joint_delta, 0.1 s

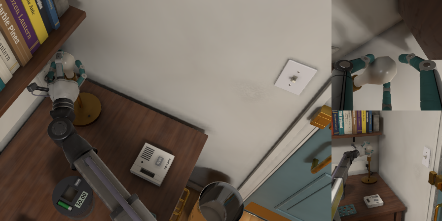R joints -68 146 151 86 34 -27, 534 819 325, 83 55 4, 46 -73 50, 64, tips 0 -38 147, 32 19 146, -38 22 147. Torso joints 595. Camera 84 285 1161, 46 18 -87, 44 -90 4

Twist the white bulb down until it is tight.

R500500500501500500475t500529488i467481483m539477481
